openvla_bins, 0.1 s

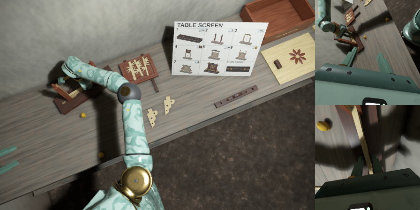R -352 -105 1213, 0 26 97, -58 -78 21, 26. L -542 193 908, 52 -30 80, -14 90 42, 60. Base. Camera 1212, 0 -26 -96

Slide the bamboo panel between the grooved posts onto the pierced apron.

128 125 119 128 128 128 60 128 128 128 128 128 128 139 128 128 128
